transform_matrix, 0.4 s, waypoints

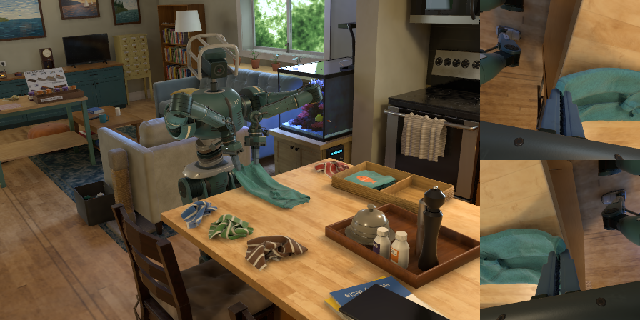R 271 -56 88, 21 15 -97, -98 3 -20, 4. L 267 50 90, 19 -17 -97, 98 2 19, 3. Base. Camera 1931 -1220 843, -77 55 -33, 59 80 -5
right matrix: -0.003 -0.979 0.205 0.271 -0.988 0.034 0.149 -0.056 -0.153 -0.203 -0.967 0.088; gripper: 0.004
left matrix: 0.013 0.981 0.195 0.267 0.985 0.021 -0.174 0.050 -0.175 0.194 -0.965 0.090; gripper: 0.003
base: 0.000 0.000 0.000

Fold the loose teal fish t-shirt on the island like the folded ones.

right matrix: -0.003 -0.997 0.074 0.281 -0.989 0.014 0.146 -0.055 -0.147 -0.072 -0.986 0.122; gripper: 0.002
left matrix: 0.015 0.998 0.069 0.278 0.986 -0.003 -0.167 0.052 -0.166 0.070 -0.984 0.123; gripper: 0.001
